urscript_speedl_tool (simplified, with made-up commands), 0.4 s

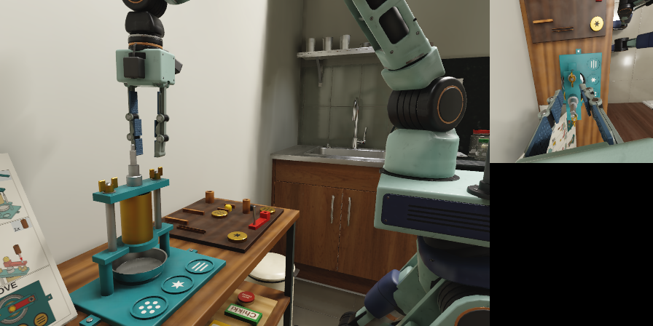R -196 68 600, -2 100 1, 97 2 -23, 38. Base. Camera 339, 0 17 99, 100 -1 0

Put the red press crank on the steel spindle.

speedl(in_tool([0.214, 0.089, 0.050, -0.01, 0.01, 0.16]), a=5)
rq_move(184)
set_base([0.000, 0.000, 0.000])
